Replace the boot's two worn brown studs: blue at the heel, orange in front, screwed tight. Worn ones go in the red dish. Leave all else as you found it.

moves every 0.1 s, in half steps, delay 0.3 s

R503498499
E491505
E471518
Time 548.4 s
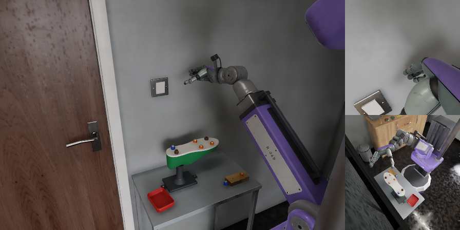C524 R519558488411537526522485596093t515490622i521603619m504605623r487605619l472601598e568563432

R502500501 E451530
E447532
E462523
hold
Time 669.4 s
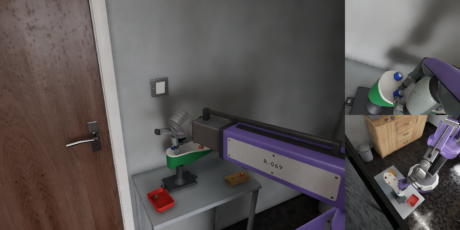C524 R503635459500600500508500600000t515535621i516561622m507533570r492529564l483531556e521582413

R502506501500542500500
R504506501501542498500
R504506501501542498500
R504506501501542498500
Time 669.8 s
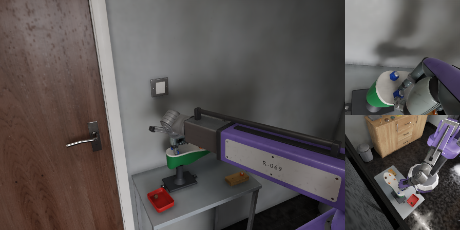C524 R503635459500600500536500593000t513535621i516561622m507533570r492529564l483531556e514583414

R504506501500542500500
R504506501498542499500t511534482
R504506499498544499500
R504506499501544498500
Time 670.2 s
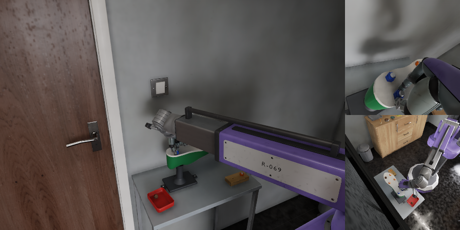C524 R503635460500600500560500580000t511535621i516561622m507533570r492529564l483531556e507583417

R504506499501542498500
R504506499501542498500t514534482
R505506497498542499500
R505506497498544499500t516534481i506468485
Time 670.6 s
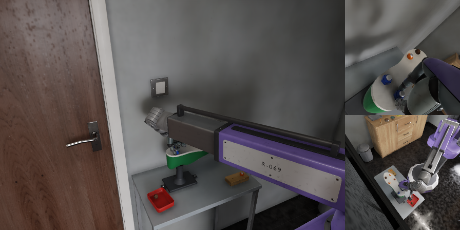C524 R503635460500600500580500559000t509535621i516561622m507533570r492529564l483531556e501583423

R505504497498540499500t513527488i504475491
R505500497501528498500t505510497i500491498r500500499
R503496497t501500500i499501500r500499500l500499500
R503492495t502500500i499502500r499500500l499500500
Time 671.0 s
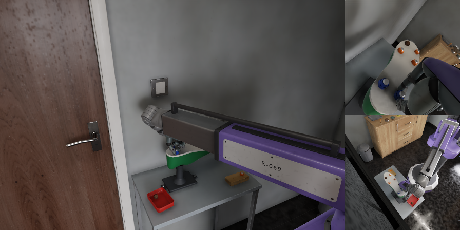C524 R503635460500600500594501535000t507535621i518560622m507533570r492529564l483531556e496583429

R503490495t503500500r500501500l500501500
Rt503500500i499501500r500501500l501501500
Rt502497499i499502500l501500500
Rt503493500i499506500m500500504r500500503l500499504
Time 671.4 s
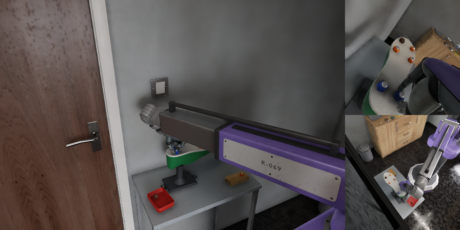C524 R503634460500600500595500530000t507533621i517563622m507533570r492529564l482531556e496582430

Rt504491501i499511501m500501505r500499506l500499507
Rt504493501i499507500m500502511r499501510l500500506
Rt503497501m500501506l499502507
R504490501t503499500i500499500m500501504r499502505l500501507
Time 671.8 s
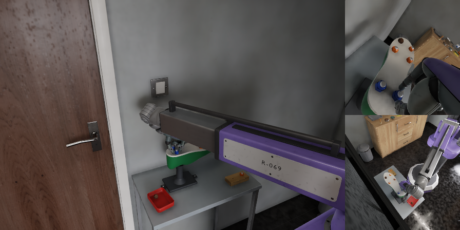C524 R503634460500600500595500530008t511527621i515568623m507533573r492529568l483530560e495582430

R507474504499498502500m500501503r500502504l500501506
R523462514499496502500t501500500l500501504
R549460534500496500500m500501503
R572472550500494500500m499501503l500501502
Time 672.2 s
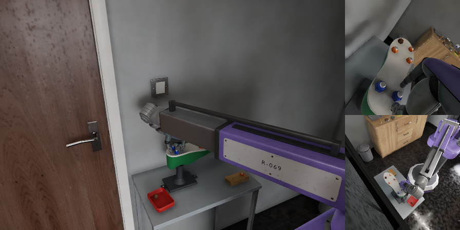C524 R503632460500600500595500530014t515524622i515571623m507534580r491531576l482532568e496580430

R584488559500494500500m499501503
R590498565500494500500m500501503l500500501
R592502568500494500500
R592504566502494501500m500500502
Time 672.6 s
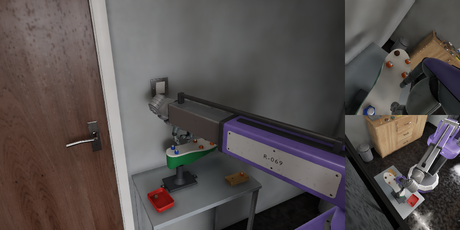C524 R516626469500600499594501534014t515524622i515571623m506536584r492532578l482533570e507575437

R589504563502494499500m500500501
R577502554502494499500
R557502542
R535500524
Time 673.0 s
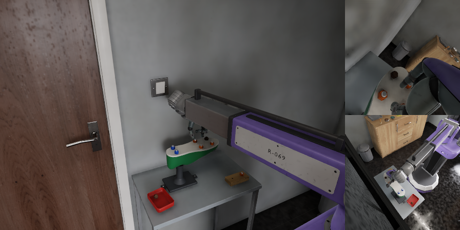C524 R534627482500600499593501537015t515524622i515571623m506536587r492532578l482532570e523576447

hold
R506498502
hold
hold
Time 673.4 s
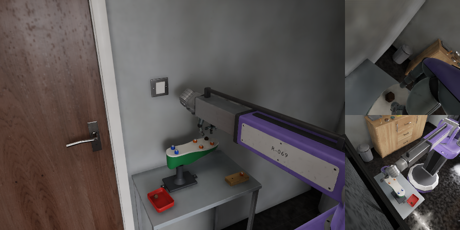C524 R542628488500600499592500539015t515524622i515571623m506536587r492532578l482532570e530577452

R500512500
R498528499t500501500i500497500
R496534501t500505500i500493499
R498530501
R500518500t500504500
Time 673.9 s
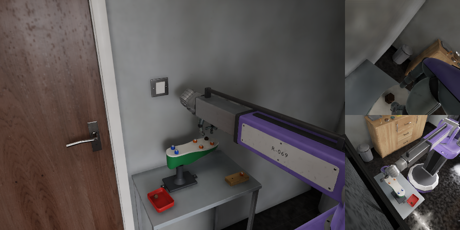C524 R542630488500600500592500539014t515524622i515571623m506536587r492532578l482532570e530579452

Rt500504500i500499500
Ri500501500
Rt500504500
Rt500505500i500499500
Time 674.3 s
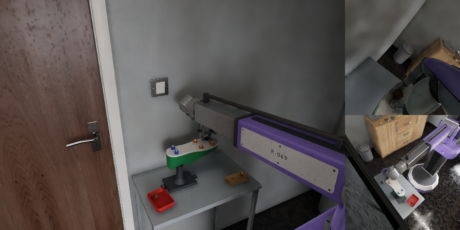C524 R541635488500600500592500539007t515529622i515564622m506536587r492532578l482532570e529583452

Rt500505500i500501500
R502502501500498500500t500505500i500500501
Rt500505500i500499500
Rt500505500i500499500
R504506499t500501500i500497500
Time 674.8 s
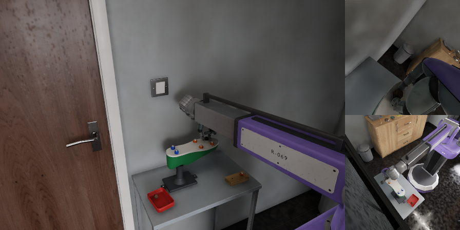C524 R541635488500600500592500539003t515533622i515565622m506536587r492532578l482532570e529583452

Rt501507497i501494499
Rt502520491i503481495m500499497r500499496l501499498
Rt504532484i506469489m500498496l501499496
Rt504534481i506466486m500498496r500499496l502499496
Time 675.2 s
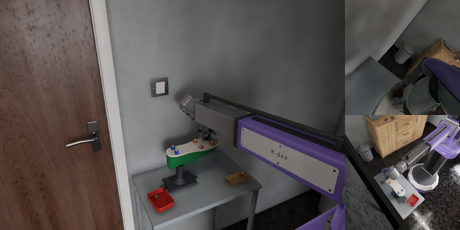C524 R541634488500600500592500540002t515533623i515565623m506536587r492532578l482532570e529582452

Rt505534482m500498496r500499496l502500496
Ri507466485m500498496r500499496l502500496
Ri506466485m500499496r500499496l501499496
Rm500499496r500499496l501499496
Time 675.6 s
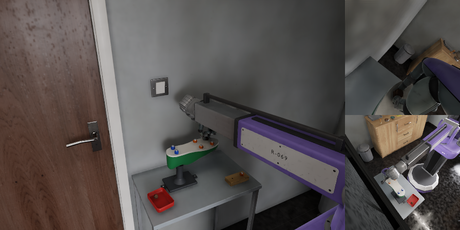C524 R541635488500600500592500540000t515536621i516562622m506534583r492531574l483531566e529583452

Rm500499496r500499496l500499496
Rm500499496r500499496
R502504501500494500500m500499496r500499496l500500498
R502504501500484500500m500500496r500500496
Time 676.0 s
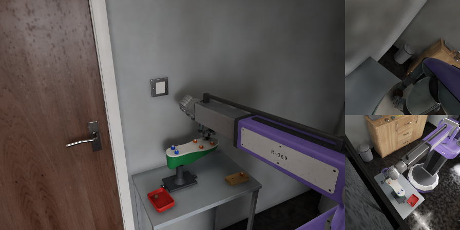C524 R541635488500600500592500540000t515536622i516562622m507533578r492529570l484530561e529583452

R502504501500474500500
R502504501500466500500m500500497r500500497l500501499
R502504501500462500500
R502504501500458500500
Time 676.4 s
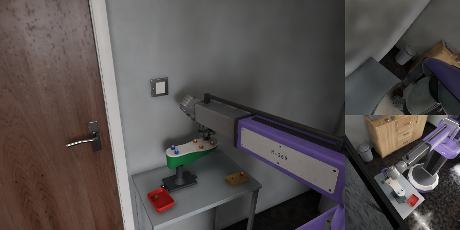C524 R541635488500600500589500546000t516536622i516562622m507532573r492529566l483530558e531583450

R501504502500458500500t500534482m500501499r499500498
R501504502500458500500
R499504504502458501500
R499504504502458501500
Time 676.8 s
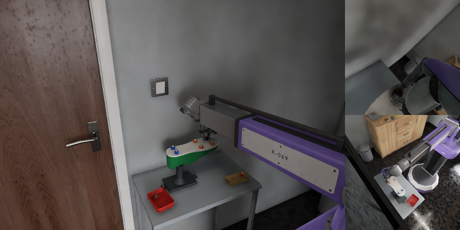C524 R541635488500600499574500567000t520536622i516562622m507532571r492528564l483531556e536583444

R499504504500458500500t497533482i507465485
R499504502500458500500
R499504502500466500500
R501504502502480501500
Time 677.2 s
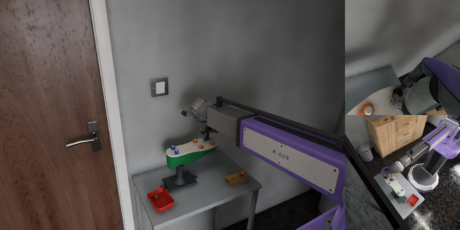C524 R541635488500600500553500585000t520536622i516562622m507533570r492528564l483531556e542583440

hold
hold
R502504501500484500500
R502502501500464500500t502528486i505469488
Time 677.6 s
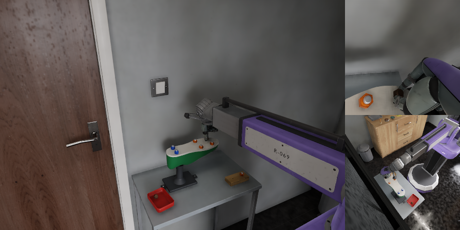C524 R541635488500600500536500593000t515536622i516563622m507533570r492528564l483531556e545583438

R502502501498434499500t502525488i505473490
R502502501498412501500t502522490i504476492
R502500501499400502500t504520492i503478493
R504500501501398502500t505519493i502479494
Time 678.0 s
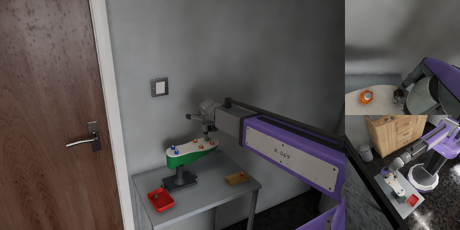C524 R541635488501600500520500598000t513537621i517563622m507533570r492528564l483531556e551582437

R502500501501396502500t508518493i499481494
R502498501501396502500t508518493i500482494
R502498501499396502500i501483495
R502498501499396502500t506518493
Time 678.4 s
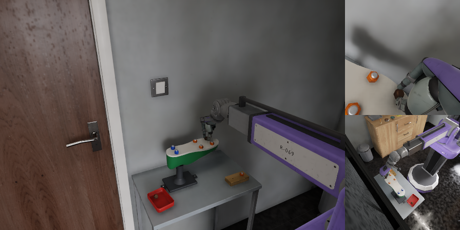C524 R541635488501600499454501589000t510536622i518562622m507533570r492528564l483531556e566582443

R501498498499394502500i503484496
R501498498499396502500
R501498498498398501500
R501498498498396501500i502485496
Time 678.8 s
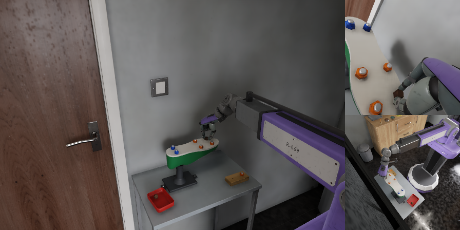C524 R541635488501600500407501537000t514535622i516562622m507533570r492528564l483531556e573582459

R501498498498396501500
R501496496498402501500t504514495i501489497
R501496496498438499500t501505498i500496499r500500499
R501494496498474499500t499500500i500501500r500499500
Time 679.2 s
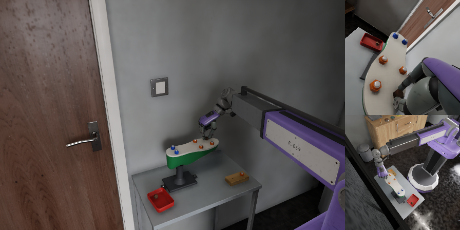C524 R541635489500600501406501466000t514535622i517562622m507533570r492528564l483531556e570582479

Rt499500500r499500500
Ri501501500r500501500
R502498501500500500500t500501499i500502500r500501500
Rt501499499i500504500r500500499
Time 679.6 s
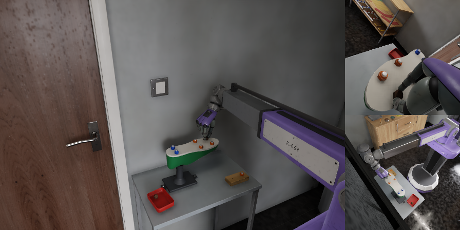C524 R541634488500600500425500434001t513532623i516562622m507533570r492528564l483531556e565582485

Rt501494499i499506501m500500504r500500503l500499504
R501498498t502491500i499508501m500501506l500500504
Rt501494500i499505500m500502511r500502509l500501507
Rm500501506l500501505
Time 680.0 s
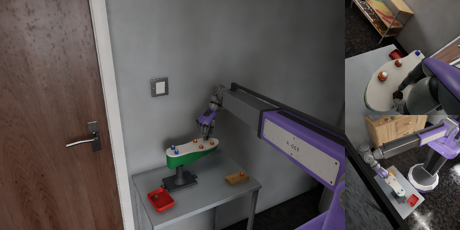C524 R541634488500600500425500434003t513531622i516565622m507533570r492529565l483531557e565582485

R502498499500520500500m500500507r499501506l500501508
R502496501500560500500m500501505r499501505l500501507
R502494499500592500500m500501505
R502492499500606500500
